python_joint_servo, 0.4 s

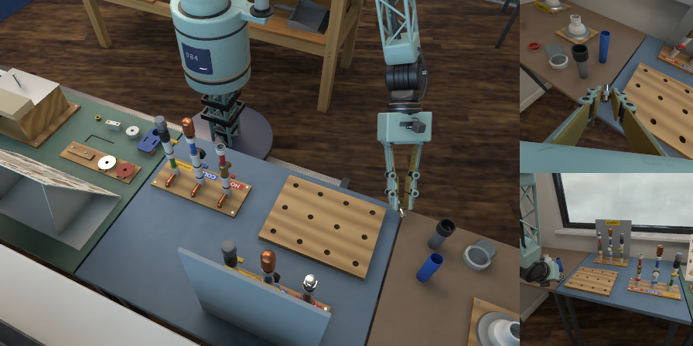R joints -72 56 100 -106 32 -36, 488 864 73, 64 30 -71, 45 -89 2, 25. Torso joints 162. Base. Camera 1170 773 977, -54 -27 -80, -42 91 -2
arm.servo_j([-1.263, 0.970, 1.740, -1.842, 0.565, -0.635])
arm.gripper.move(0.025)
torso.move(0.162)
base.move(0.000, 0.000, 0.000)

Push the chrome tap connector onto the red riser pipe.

arm.servo_j([-1.299, 0.872, 1.758, -1.312, 0.748, -1.065])
arm.gripper.move(0.000)
